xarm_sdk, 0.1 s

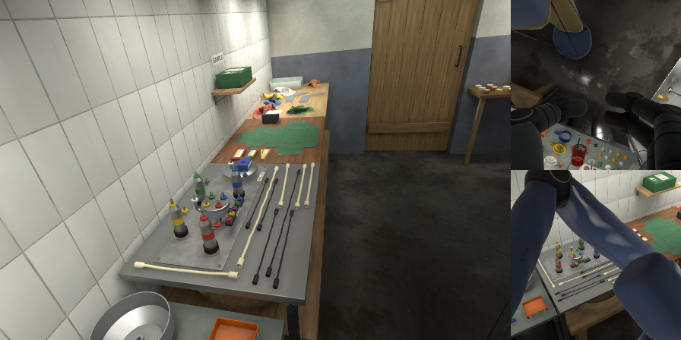R 322 357 603, 0 0 -100, 0 100 0, 23, tips 0 -23 159, 15 22 160, -15 22 160. Base. Camera 882 290 701, -7 -88 -47, -98 15 -12
arm.set_servo_cartesian([321.7, 357.0, 603.5, -180.0, -0.1, 180.0])
arm.set_gripper_position(127)
arm.move_thumb(0.0, -23.4, 158.6)
arm.move_index(15.2, 21.9, 160.3)
arm.move_middle(-15.2, 21.9, 160.3)
base.move(0.0, 0.0, 0.0)

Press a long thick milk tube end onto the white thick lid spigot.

arm.set_servo_cartesian([321.1, 357.4, 603.6, -180.3, -0.6, 180.5])
arm.set_gripper_position(129)
arm.move_thumb(0.0, -23.6, 158.7)
arm.move_index(15.2, 22.2, 160.4)
arm.move_middle(-15.2, 22.2, 160.4)
base.move(-0.2, 0.1, 0.0)
